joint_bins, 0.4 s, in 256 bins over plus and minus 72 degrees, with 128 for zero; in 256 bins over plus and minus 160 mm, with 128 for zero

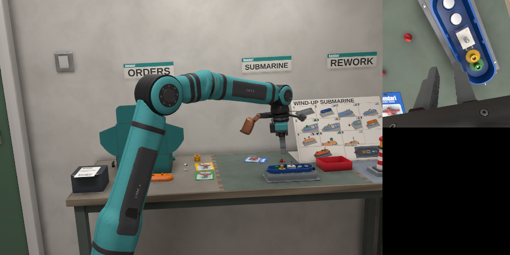R joints 71 17 84 -3 75 -130, 312 -743 905, -3 -7 -100, -86 50 -1, 21. Base. Camera -933 0 1310, 94 -27 -20, -29 -96 -5

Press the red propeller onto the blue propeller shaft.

134 147 107 170 148 149 49 128 128 128
